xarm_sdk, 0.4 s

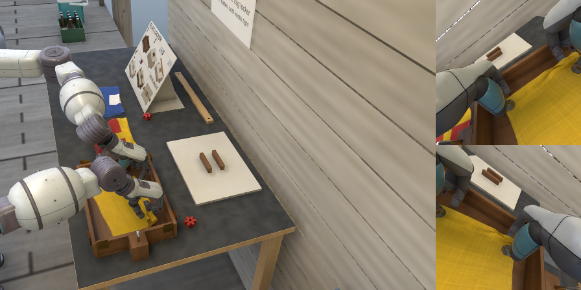R 744 -569 31, -1 0 -100, 100 1 -1, 9, tips 22 37 152, 24 80 154, 9 54 87. L 743 -390 33, 1 0 -100, -100 -1 -1, 8, tips 22 -38 153, 23 -79 154, 9 -54 86. Base. Camera 551 -1469 1050, 33 71 -62, 93 -37 7
right.set_servo_cartesian([744.3, -568.5, 31.3, -179.2, 0.2, 90.5])
right.set_gripper_position(63)
right.move_thumb(22.0, 37.4, 152.5)
right.move_index(23.7, 79.6, 154.3)
right.move_middle(8.6, 53.5, 86.7)
left.set_servo_cartesian([743.3, -390.3, 32.6, -179.6, 0.0, -89.7])
left.set_gripper_position(60)
left.move_thumb(21.5, -37.8, 152.7)
left.move_index(23.3, -78.9, 154.2)
left.move_middle(8.8, -54.3, 86.5)
base.move(0.0, 0.0, 0.0)

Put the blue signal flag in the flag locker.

right.set_servo_cartesian([744.4, -568.6, 33.1, -179.2, 0.1, 90.5])
right.set_gripper_position(161)
right.move_thumb(21.5, 27.7, 153.4)
right.move_index(21.7, 87.7, 155.2)
right.move_middle(8.6, 54.5, 92.7)
left.set_servo_cartesian([743.4, -390.4, 34.5, -179.6, 0.0, -89.7])
left.set_gripper_position(157)
left.move_thumb(21.5, -28.8, 153.7)
left.move_index(22.0, -87.3, 155.1)
left.move_middle(8.5, -55.4, 91.2)
base.move(0.1, 0.0, 0.0)
